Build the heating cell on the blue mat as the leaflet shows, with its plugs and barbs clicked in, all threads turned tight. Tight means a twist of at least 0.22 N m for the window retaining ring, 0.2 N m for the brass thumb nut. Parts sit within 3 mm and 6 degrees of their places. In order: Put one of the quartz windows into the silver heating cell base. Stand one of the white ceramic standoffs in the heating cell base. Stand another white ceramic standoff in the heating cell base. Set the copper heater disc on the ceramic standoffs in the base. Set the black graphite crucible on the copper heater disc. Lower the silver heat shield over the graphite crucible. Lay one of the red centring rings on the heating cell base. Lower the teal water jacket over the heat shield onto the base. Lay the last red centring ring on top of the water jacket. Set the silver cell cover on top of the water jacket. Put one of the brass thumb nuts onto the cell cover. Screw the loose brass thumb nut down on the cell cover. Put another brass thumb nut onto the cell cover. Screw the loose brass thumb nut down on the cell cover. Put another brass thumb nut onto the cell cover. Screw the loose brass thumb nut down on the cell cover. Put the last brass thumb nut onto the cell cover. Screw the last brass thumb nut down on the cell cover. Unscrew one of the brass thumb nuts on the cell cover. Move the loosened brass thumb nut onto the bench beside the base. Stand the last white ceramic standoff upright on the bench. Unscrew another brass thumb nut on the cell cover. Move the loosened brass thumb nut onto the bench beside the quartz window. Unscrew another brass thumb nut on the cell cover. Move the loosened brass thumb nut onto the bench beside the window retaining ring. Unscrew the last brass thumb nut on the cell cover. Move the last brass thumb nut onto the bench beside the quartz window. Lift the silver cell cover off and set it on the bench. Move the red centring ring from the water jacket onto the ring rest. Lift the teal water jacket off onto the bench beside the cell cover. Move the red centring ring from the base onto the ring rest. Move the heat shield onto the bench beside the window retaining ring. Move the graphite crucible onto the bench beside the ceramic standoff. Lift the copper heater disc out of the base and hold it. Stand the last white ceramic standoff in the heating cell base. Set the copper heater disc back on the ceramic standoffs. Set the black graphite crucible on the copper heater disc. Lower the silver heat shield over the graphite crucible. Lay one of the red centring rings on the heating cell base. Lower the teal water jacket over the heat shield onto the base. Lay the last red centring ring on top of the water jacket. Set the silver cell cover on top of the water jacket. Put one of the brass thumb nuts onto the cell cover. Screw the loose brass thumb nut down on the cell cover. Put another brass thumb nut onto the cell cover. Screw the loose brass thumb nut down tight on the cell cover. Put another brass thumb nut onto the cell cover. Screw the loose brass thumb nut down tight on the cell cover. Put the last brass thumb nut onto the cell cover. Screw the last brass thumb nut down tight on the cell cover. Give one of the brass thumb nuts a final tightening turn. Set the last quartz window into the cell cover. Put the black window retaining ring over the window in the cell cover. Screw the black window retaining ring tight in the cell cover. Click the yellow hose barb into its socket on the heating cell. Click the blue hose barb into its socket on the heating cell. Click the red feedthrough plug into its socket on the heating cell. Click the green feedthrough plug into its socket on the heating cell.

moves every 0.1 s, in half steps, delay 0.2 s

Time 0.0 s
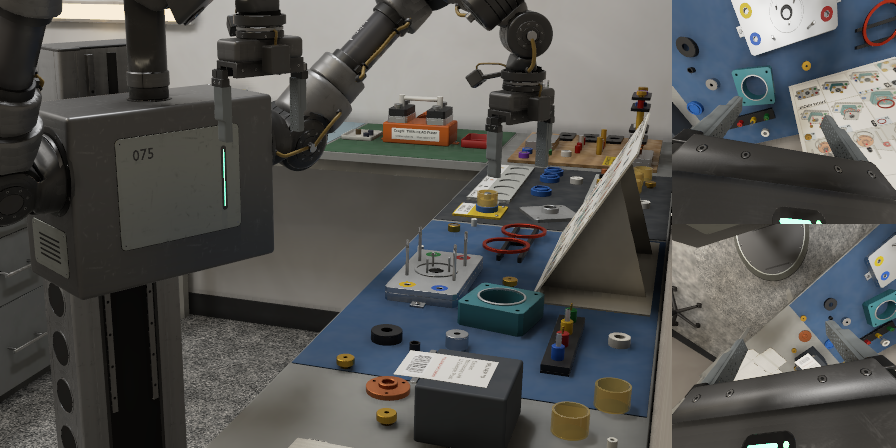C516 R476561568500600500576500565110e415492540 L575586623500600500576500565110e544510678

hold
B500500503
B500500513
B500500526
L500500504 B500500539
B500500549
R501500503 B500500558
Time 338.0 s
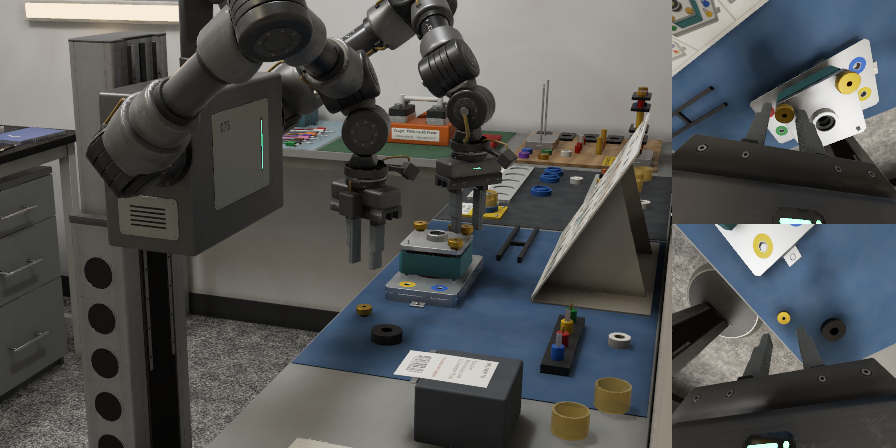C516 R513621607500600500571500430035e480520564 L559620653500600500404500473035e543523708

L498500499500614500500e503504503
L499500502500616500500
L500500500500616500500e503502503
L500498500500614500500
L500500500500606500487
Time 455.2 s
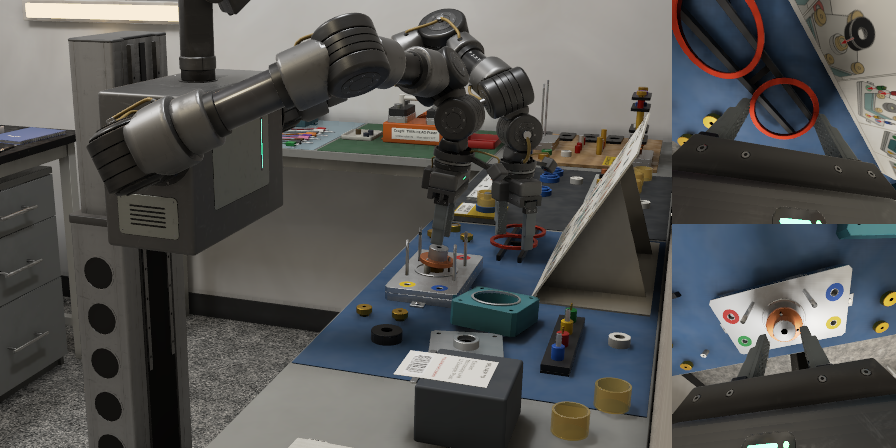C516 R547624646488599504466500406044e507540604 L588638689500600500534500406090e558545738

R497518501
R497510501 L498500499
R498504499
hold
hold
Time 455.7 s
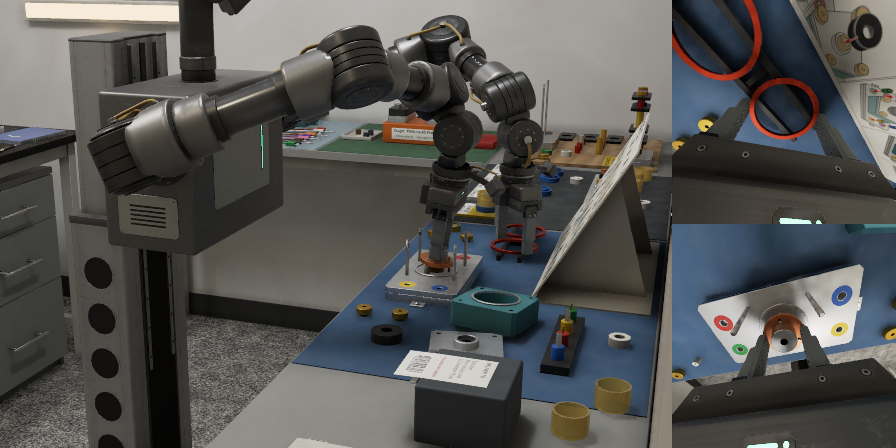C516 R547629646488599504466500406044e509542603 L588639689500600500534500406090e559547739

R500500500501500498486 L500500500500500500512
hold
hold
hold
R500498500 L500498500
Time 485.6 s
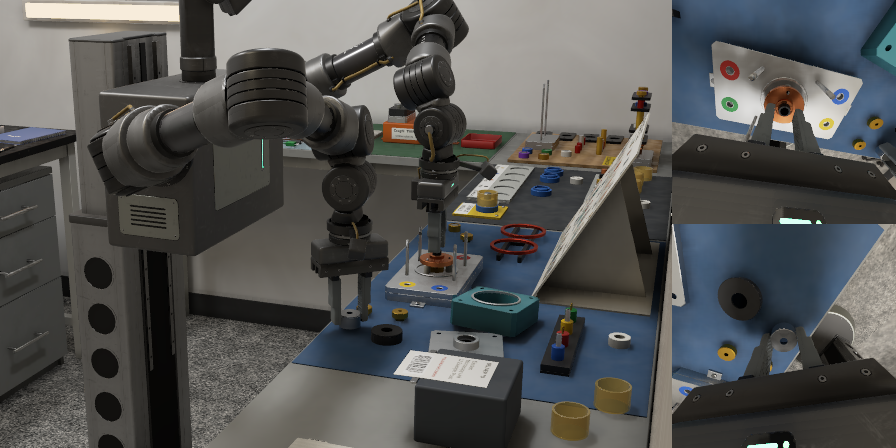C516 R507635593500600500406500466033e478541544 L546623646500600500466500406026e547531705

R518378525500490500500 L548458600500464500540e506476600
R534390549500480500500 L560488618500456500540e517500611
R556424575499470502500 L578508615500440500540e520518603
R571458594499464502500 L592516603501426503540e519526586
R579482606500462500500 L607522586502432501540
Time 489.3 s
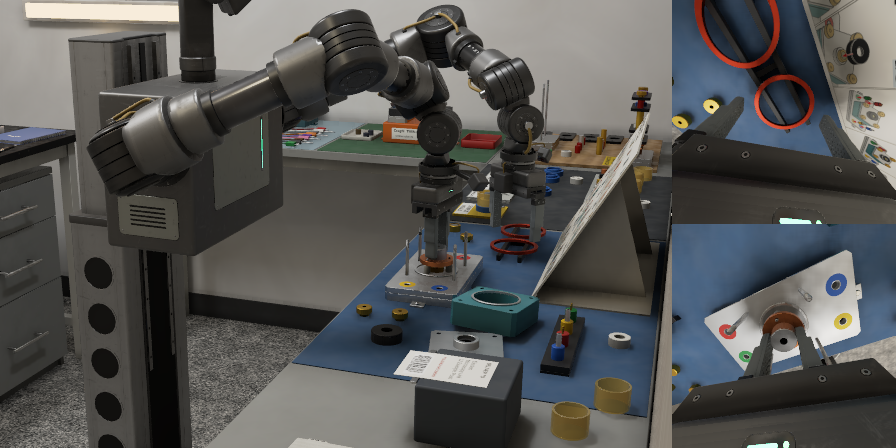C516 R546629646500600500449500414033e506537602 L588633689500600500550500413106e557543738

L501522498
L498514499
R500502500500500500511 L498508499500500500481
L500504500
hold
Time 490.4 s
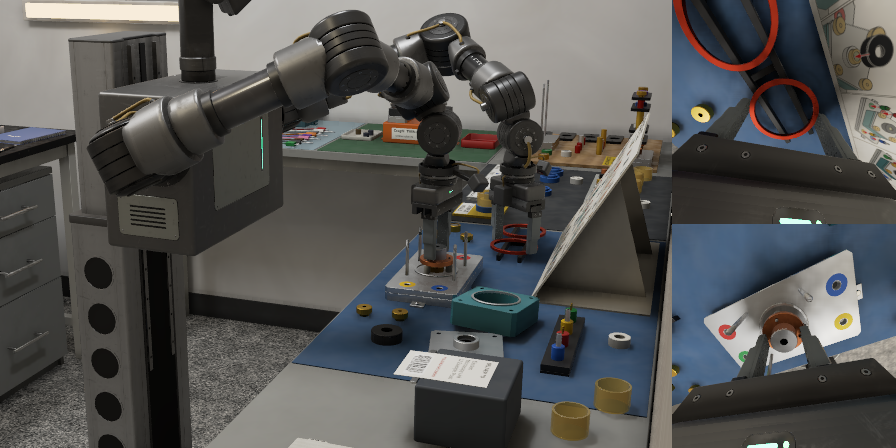C516 R546629646500600500449500414044e506537602 L588639689500600500550500413090e558546738

R500416489 L496410498
R504400476500500500490 L495386496e468430498
R511420437 L485376485500508500500e462422487
R520456400 L471380471500518500500
R525484376500502500500 L451402445500528500500e458430465
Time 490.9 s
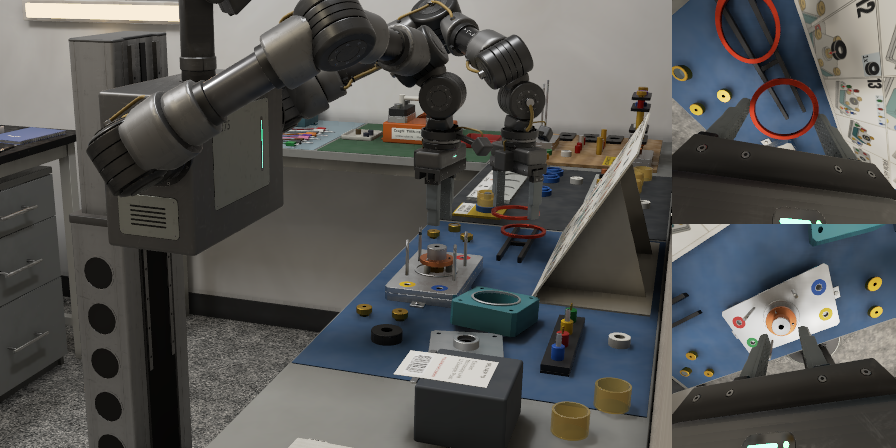C516 R547609640501600500449500414034e499525600 L587615688500600500548500412090e552532738

R529496373 L431428426502534501500e455434451
R529500373500502500500 L416458415502538501500e464450446
R526502374499502502500 L409478411500540500500e475470444
R526516379 L408494408499540502500e481484440
R525534387500502500500 L409504406499540502500e482490434
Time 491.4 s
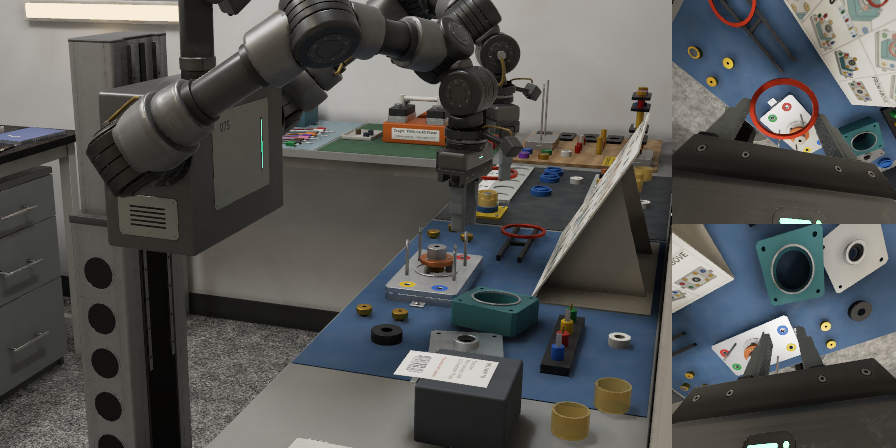C516 R554607607500600500448500415034e495525585 L569598669501600500519500402090e542517726

R518558414 L412522410499540502500
R511572446e515552463 L420546417499536502500
R505564476498502499500 L444582442500526500500
R502546494 L467610469498518499500
R502526501 L488614488497508501500
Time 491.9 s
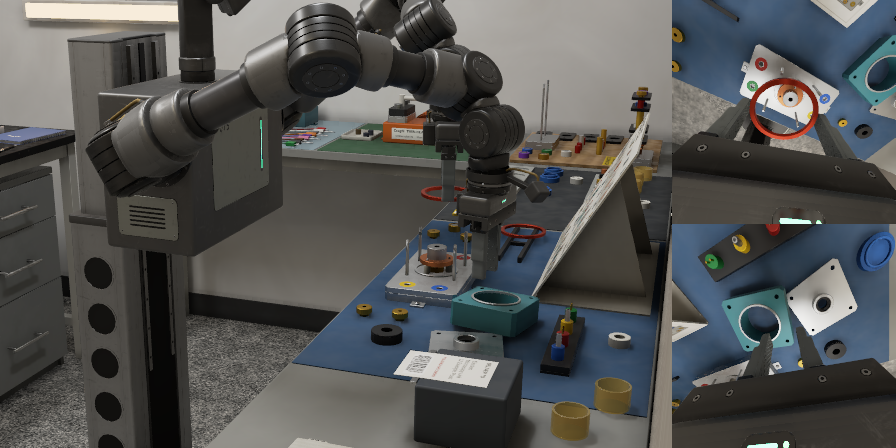C516 R558622588500600501447500415034e498536575 L547608648500600501486501401090e541520708

R501516503 L496604498
L500576500
L500550500
L500528500
L499516502
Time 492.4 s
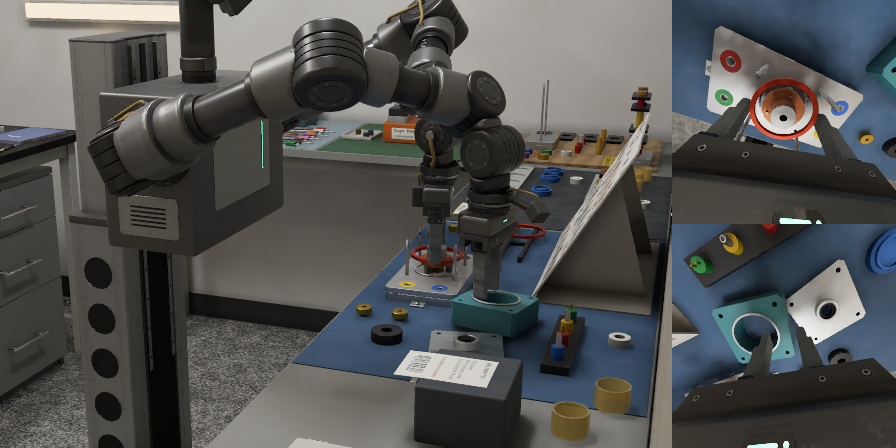C516 R559626588500600500447500415034e499538574 L546631646500600500483500401090e549535702

hold
hold
hold
L500500500
L501504503
L501508503
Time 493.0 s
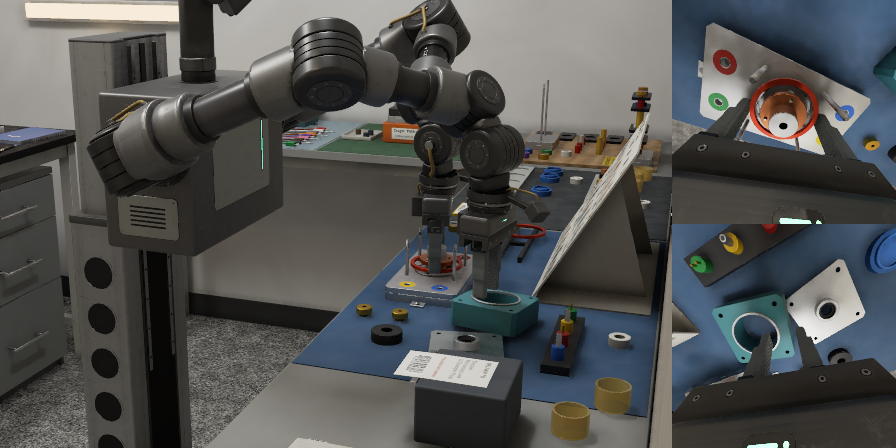C516 R558626588500600500447500415034e499538574 L546633646500600500483500401090e549536702

L499510502
L500510500
L500508500
L500506500
hold
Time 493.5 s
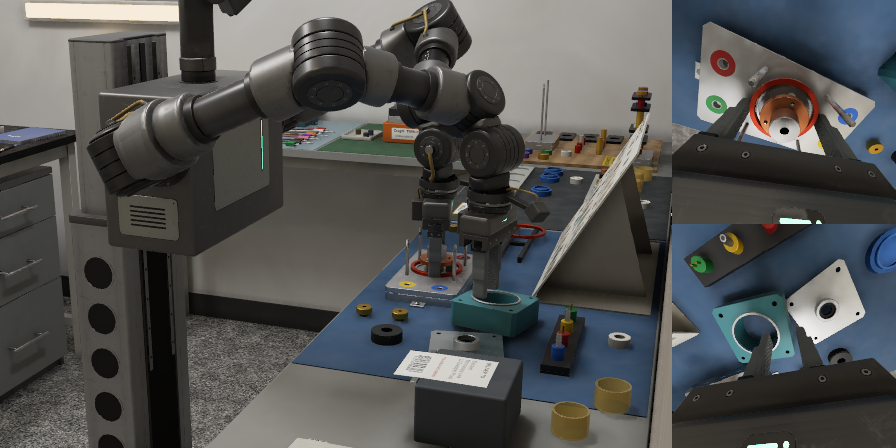C516 R558626588500600500447500415034e499538574 L546636646500600500483500401090e550538702

hold
R498512504492500503500
R500524506486500507500
R500534504
R500538500497500503500
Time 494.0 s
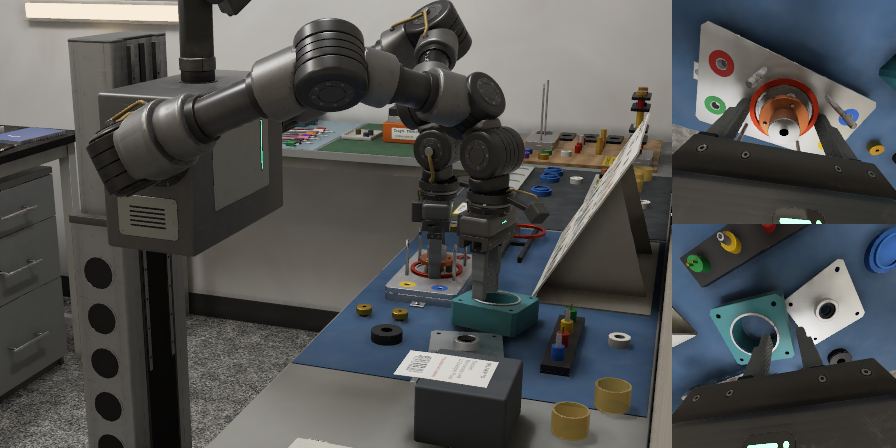C516 R558628589498600495447495416034e501539578 L546636646500600500483500401090e550538702

R499530497e508528490
R499518497500500500477e506522490 L500500500500500500511
Re503512493
hold
hold
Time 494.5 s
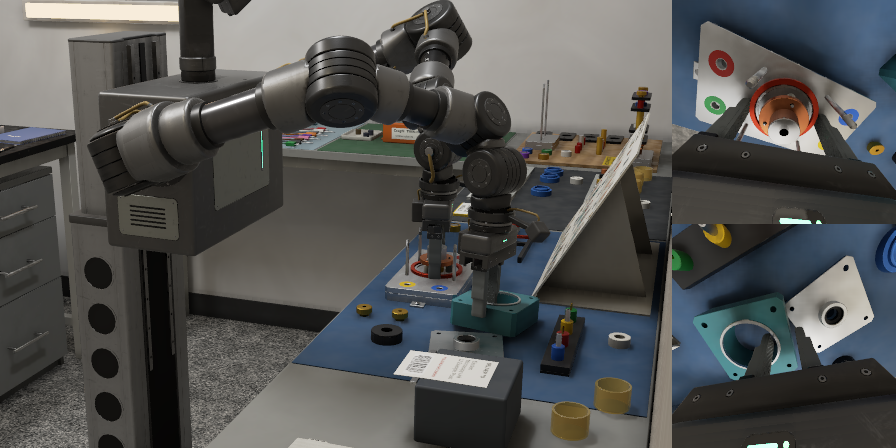C516 R558634588496600494447493416020e503545577 L546636646500600500483500401092e550538702

L500496500
L500472500
R499496502 L500440500
R501474503 L499404502
R502446505 L503382508500500500504
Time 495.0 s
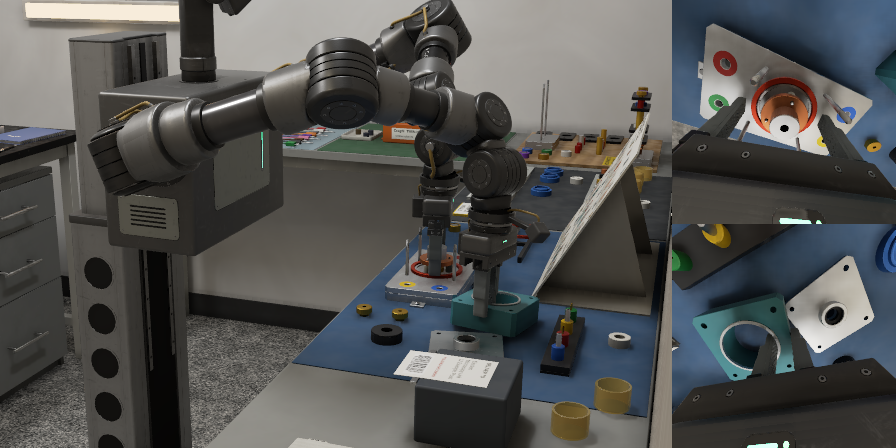C516 R558634588496600494447492416020e503545577 L546630646500600500483500401101e549534703

R502408510 L525392539500492500500
R499382519 L551422571500484500500e488454575
R492386546503494497500 L571458596500478500500
R481408577503490497500 L580486609500476500500
R467448601505486498500e475448524 L583500614500478500500
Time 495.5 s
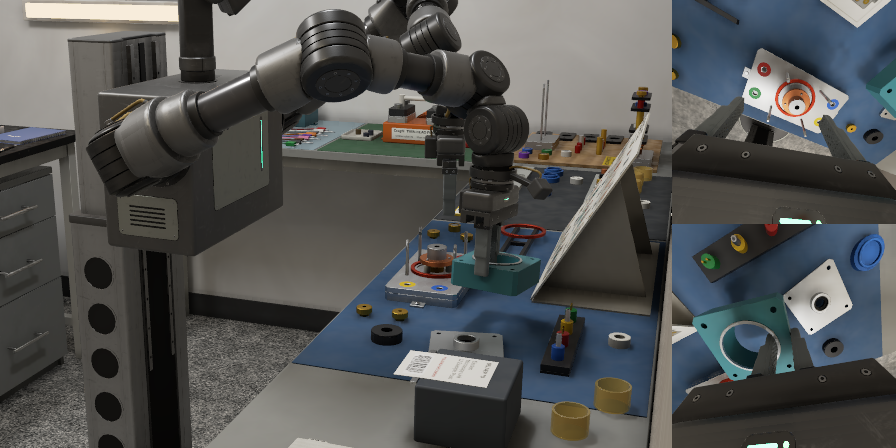C516 R558613593497600494448493415020e499532584 L556607659500600500493500400105e544521719

R457478614505486498500e479460519 L583500612500478500500
R450496620507484499500e489478517 L582500610501478498500
R453500619508484497500e499490519 L582500610503476499500
R459504611508486497500e504496521 L583500612503476499500
R466508594507488499500e506500522 L584504611501476498500
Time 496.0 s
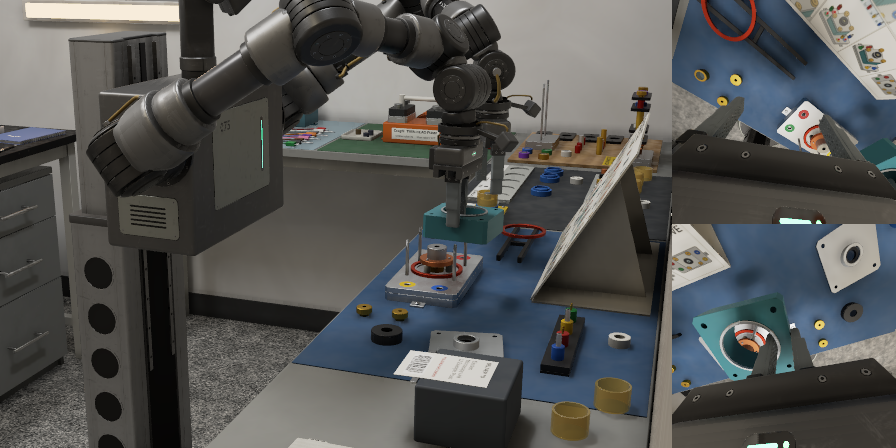C516 R547607622499600497460497408020e496524590 L578607688500600500514500401105e547525742

R477516562 L578526604501478498500
R488520530504496500500 L570552594501478498500
R496518509 L551582566503484499500
R499512502 L529598534500492500500
L512584514501496498500
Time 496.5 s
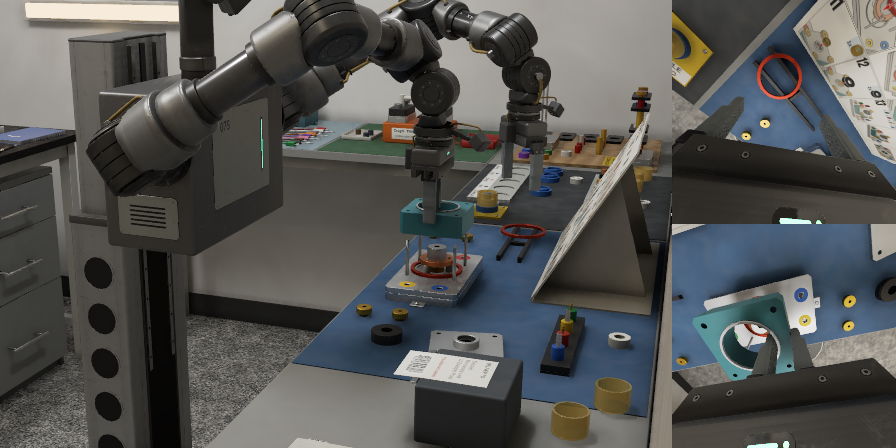C516 R542612636499600499466499406020e498526594 L596618714500600500532500405105e550534753

L503558503501498498500e516542509
L498530499
L498516499
L499506497
R500496500503500499500
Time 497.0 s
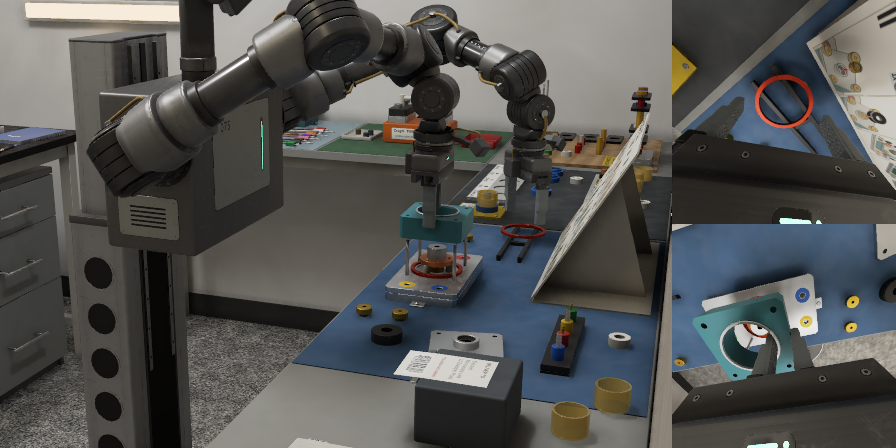C516 R542613636499600499466499406020e498526594 L598632716500600500534500406105e554543755

hold
hold
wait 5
R499498502
R499502502503502499500
R499506502
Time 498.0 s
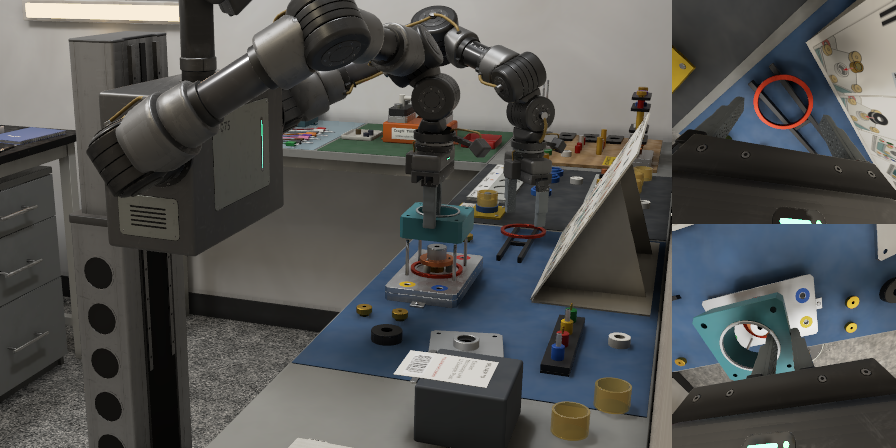C516 R542613636499600500466500406020e499526593 L598632715500600500534500406105e554543755

R500508500 L498498499
R498508499
R498506499
R499506502
R499506502
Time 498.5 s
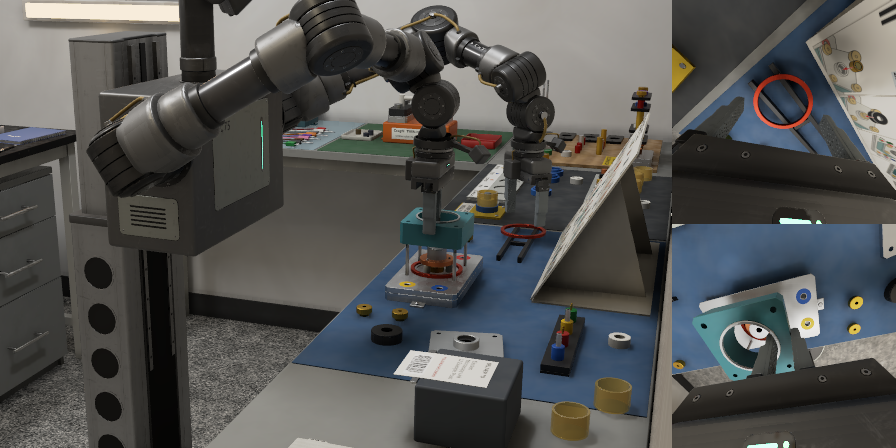C516 R542616636499600500465500406020e500528593 L598632715500600500534500406105e554543755

R499508502
R500508500
R500508500
R498506499
R497506501
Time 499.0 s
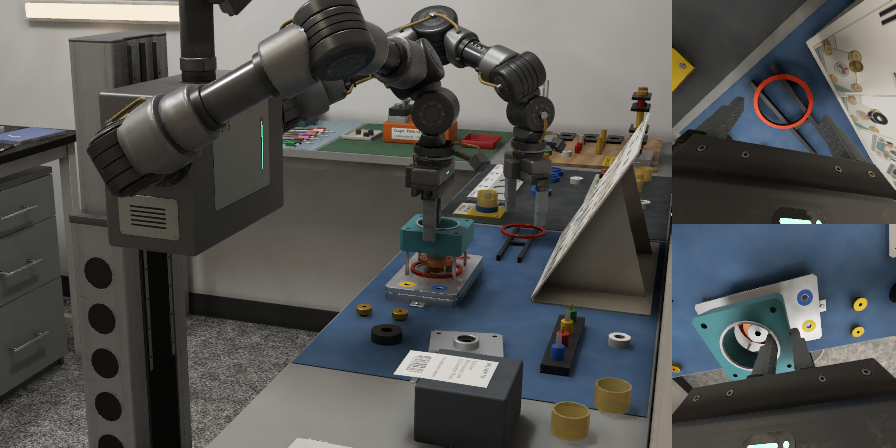C516 R542619636499600500465500406020e501530592 L598632715500600500534500406105e554543755

R499506502
R499506502
R500506500
R500508500
R500508500
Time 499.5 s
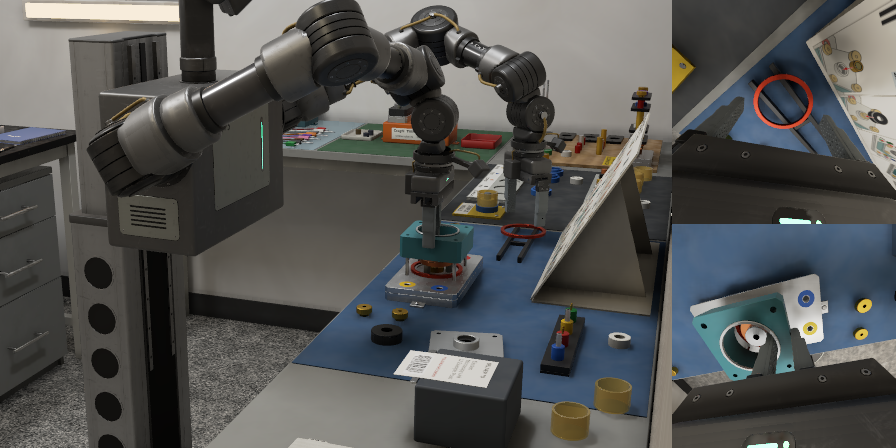C516 R542622636499600500465500406020e502532592 L598632715500600500534500406105e554543755

R497506501
R497506501
R500506500
R500508500
R500508500
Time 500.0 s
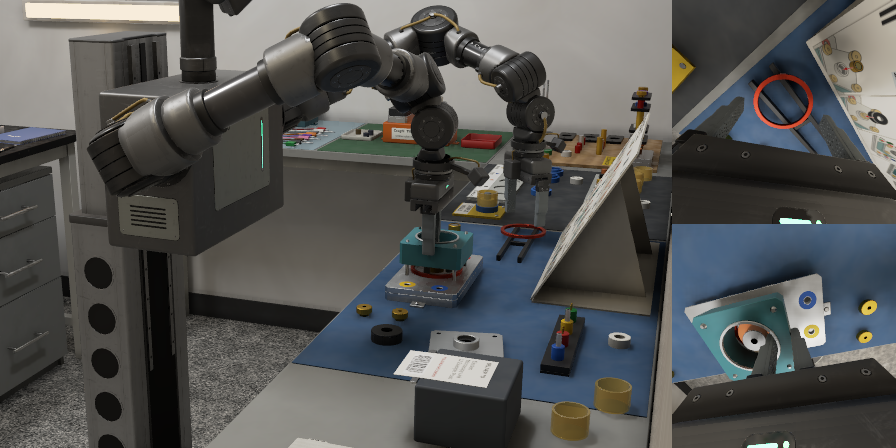C516 R542625636500600500465500406020e503534592 L598632715500600500534500406105e554543755

R497508501
R497506501
R497506501
R500504500
hold
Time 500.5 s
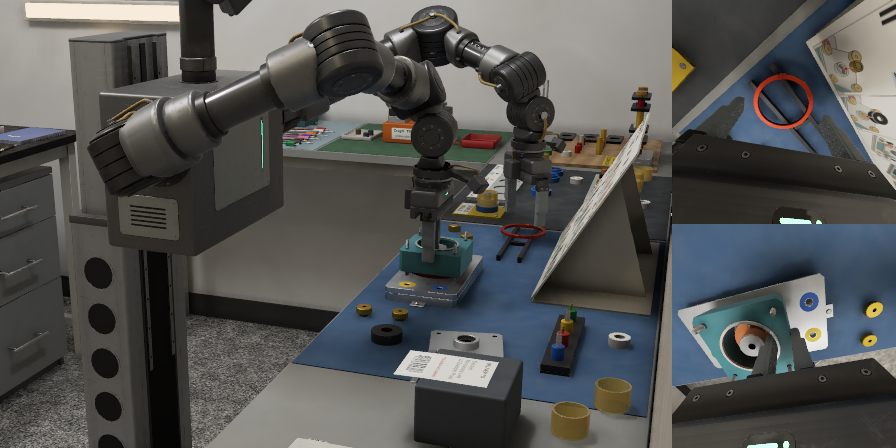C516 R542628636500600500465500406020e504536592 L598632715500600500534500406105e554543755

hold
L499514502
L499528502
L497530501
L498522499e506522507
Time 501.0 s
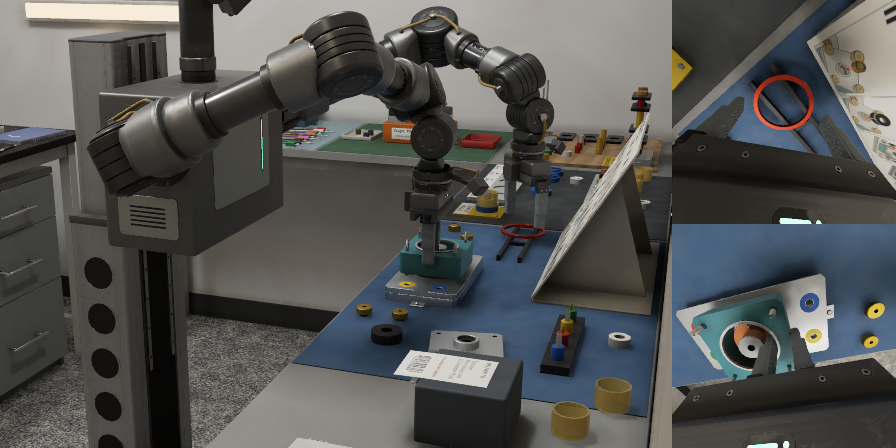C516 R542629636500600500465500406020e504537591 L598635715500600500534500406105e555545755

L498514499e505520509
R500502500500500500510 L499510502500500500482e504516506
R500502500500500500509
L500502500
hold
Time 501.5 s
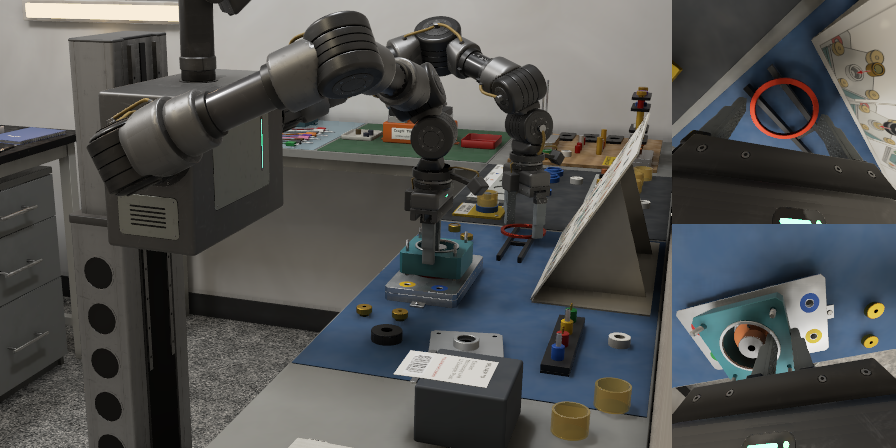C516 R542629636500600500465500406020e504537592 L597639716500600500534500406090e556549756

hold
L500500500500500500497
hold
hold
R497494501 L500496500
R497474501 L500472500
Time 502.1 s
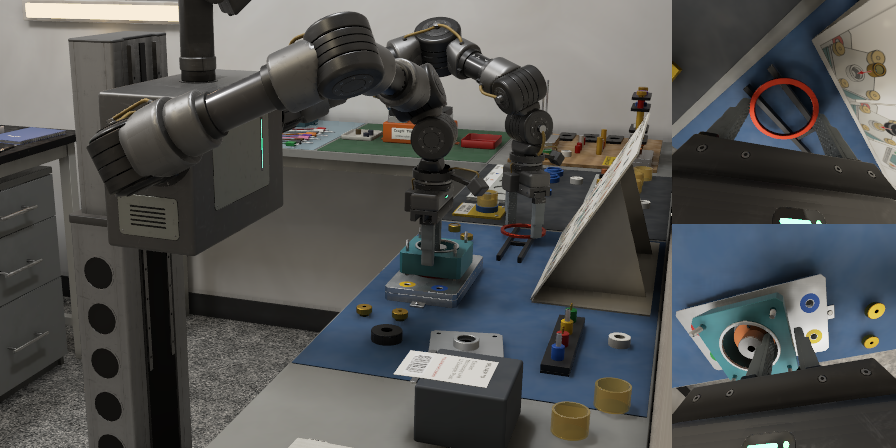C516 R542629636500600500465500406029e504537592 L598639715500600500534500406090e556549756

R500452496500502500500 L497444497500502500500
R502434475500514500500 L486416481500510500500
R503430451500528500522e468456474 L470404462500522500500
R508458417500544500500 L448428431500536500500
R511492390500558500500 L430462406500548500500
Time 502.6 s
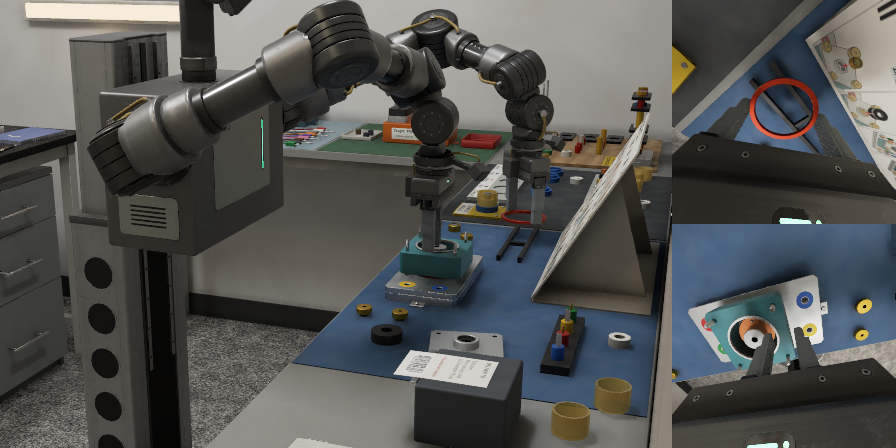C516 R543618633500600500459500409029e499529589 L596626713500600500529500404090e553540755

R514514376500564500500 L422486394502552501500e498472447
R515518374500566500500 L420490391500554500500e498472436
R513514375500566500500 L417488392500554500500e497474429
R511512379500564500500 L418488395499552502500e495478424
R513514380498564499500 L419490393499552502500
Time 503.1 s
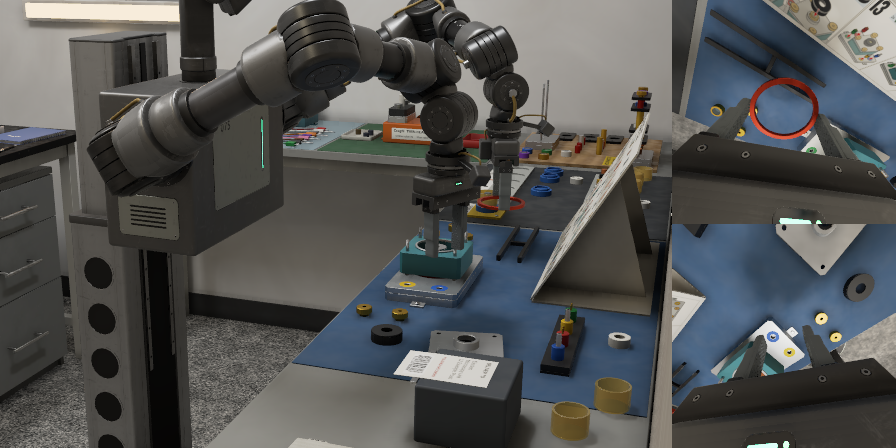C516 R546618603500600501418500443051e494533569 L577618688501600500485500401090e552532741

R512522382498564499500 L420490391499552502500
R510538402498554499500 L420488391499554502500
R508552434500540500500 L422490396500552500500
R506550466500524500500 L428504407498548499500
R503536488 L443520424499540502500e484502424
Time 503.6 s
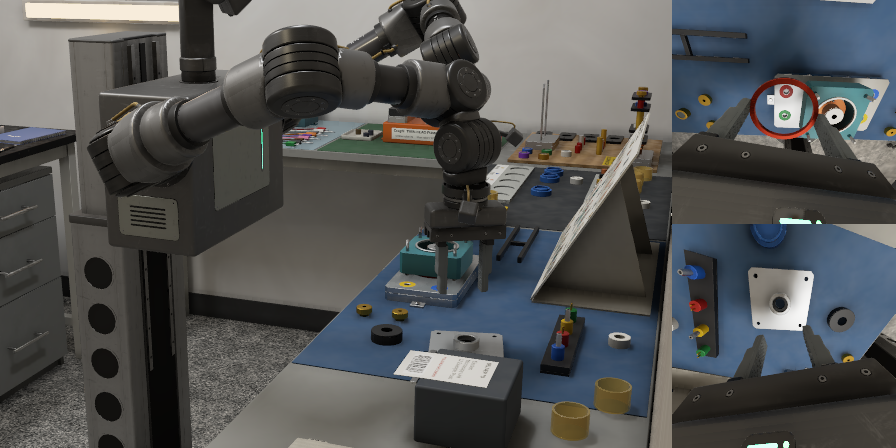C516 R549624575500600501400500494051e490542557 L556615660500600500441500419090e548527717

R500522500498500499500 L465532453499526502500
R499514502 L486534481
L498528499
L501516503
L501506503
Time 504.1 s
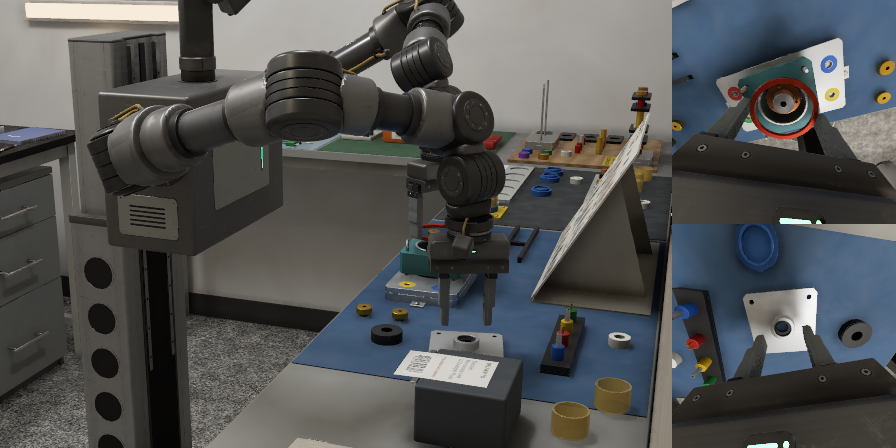C516 R549632572500600500400500500051e491546555 L546621646500600500423500436090e547530705

L500502500
R500500500
hold
hold
hold
L498500499
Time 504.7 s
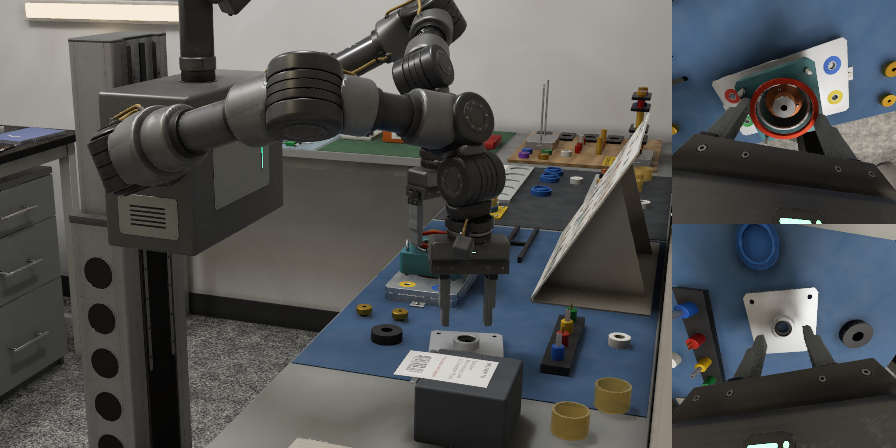C516 R549632572501600500400501500051e491546556 L546622646500600500423500436090e547531705

L500504500502500501500
L500508500
L500510500
L500508500
L499508502
L499506502
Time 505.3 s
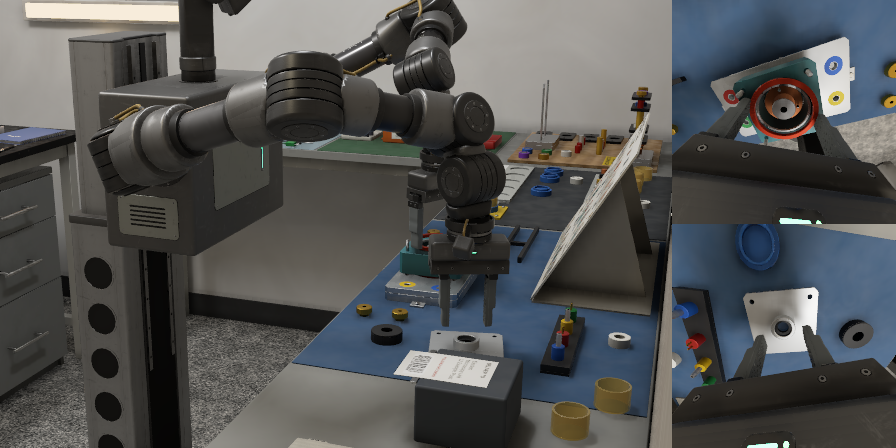C516 R549632572501600500400501500051e491546556 L546624646500600501423500436090e548532704

hold
hold
R502518501
R502534501499500502500
R500536500
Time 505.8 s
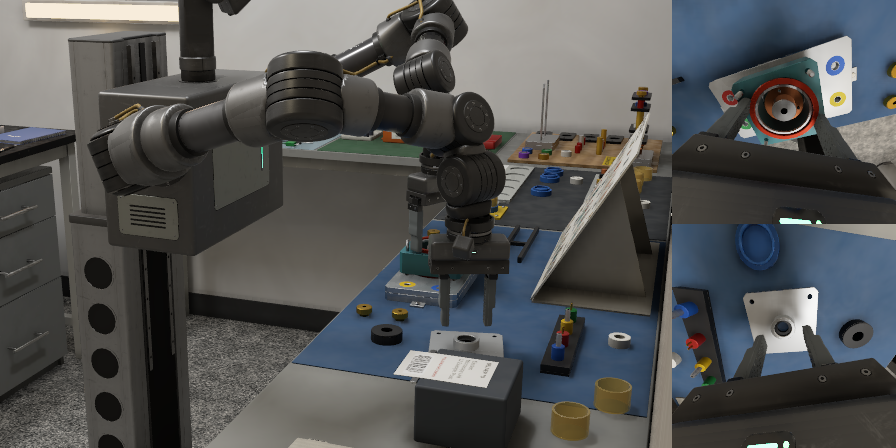C516 R549632572501600500400501500051e492547555 L546625646500600501423500436090e548533704

R500526500
R500518500
R500512500500500500479 L500502500500500500512
hold
hold
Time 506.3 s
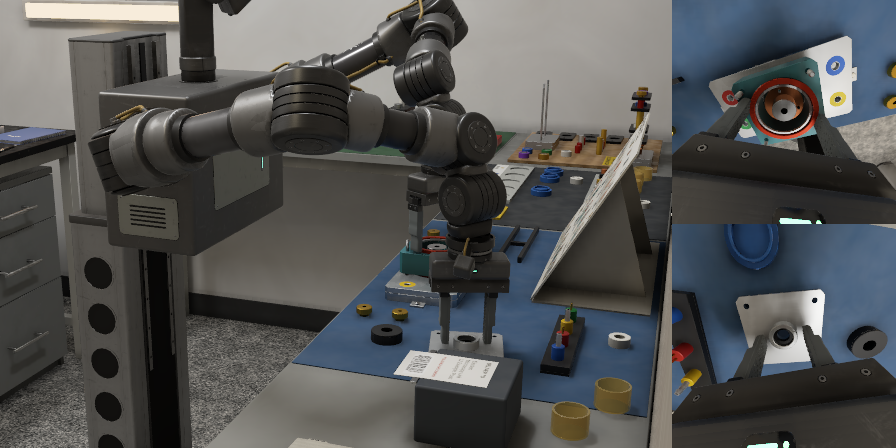C516 R549640572500600500400500500051e493551555 L546625646500600501423500436090e548533704

hold
R500494500 L500494500
R500472500e494476504 L500472500
R501440503501498498490 L500450506500494500500
R498406514501492498500 L501448535500470500500
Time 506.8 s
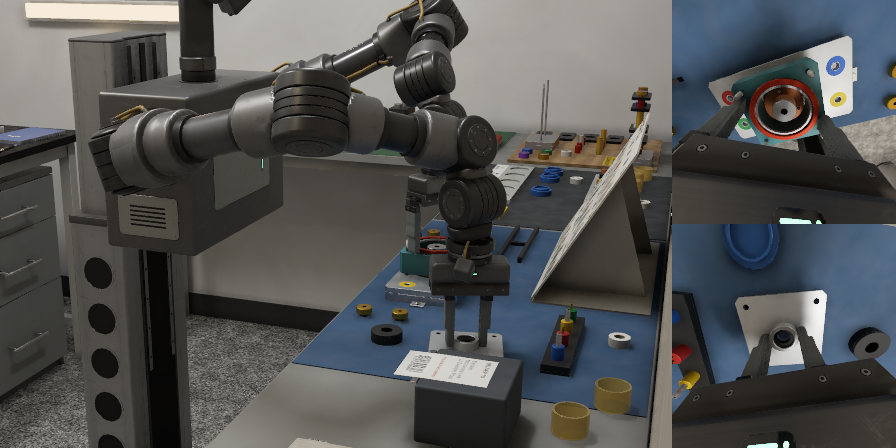C516 R549639572499600500400499500037e493550556 L546624646499600501423500436102e548532704

R497390533500480500500e486426533 L502460568500442500460
R497412575499460502500e498430551 L508482592500422500460
R497448613497440501500e512448561 L508502605500414500460
R494474634500432500500e521464565 L510510608500410500460
R494484634500432500500e521474569 L508512605500412500472e507508604
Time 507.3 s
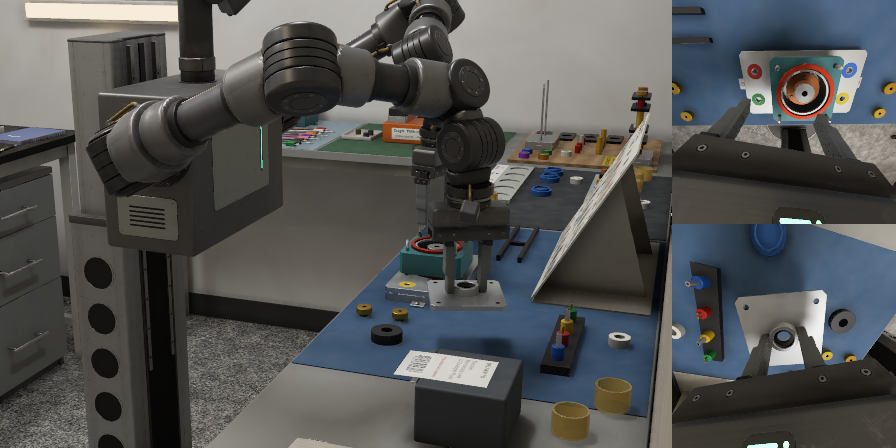C516 R549618582500600500402500479037e492534565 L547615661499600500458500409074e550529723

R492486635500430500500e524478577 L507510604500412500500e490494602
R492484635502430501500e522478583 L507510604500412500500e485496600
R494484636502432501500 L508510605500412500500e487510601
R494486634500432500500 L508512605502412501500e486520602
R495488628501436498500 L508512605502412501500e480524602
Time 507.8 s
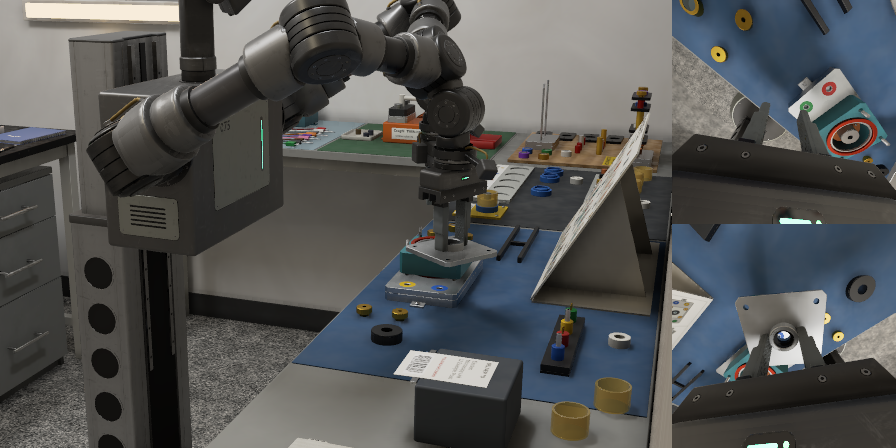C516 R547614618500600500434500425037e498528586 L549618689500600499537499407039e549530751

R494492610503444499500 L506518602502414501500e478530595
R495504574502462501500 L503536581503426499500e488536571
R497518538500478500500 L503552555503440499500
R502522512 L504552528502466501500
R502516501 L502542510
